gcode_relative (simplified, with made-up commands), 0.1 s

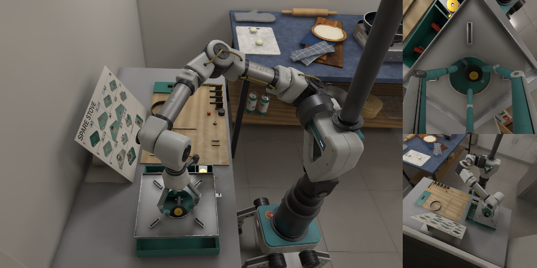R 571 112 121, 0 1 -100, -20 98 1, 72, tips 0 -43 199, 36 21 199, -37 22 199. Base. Camera 563 550 963, -9 -66 -75, -100 9 4

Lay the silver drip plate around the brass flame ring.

G91 G1 X-0.1 Y2.1 Z-3.5 A0.0 B0.0 C0.0 S159.6
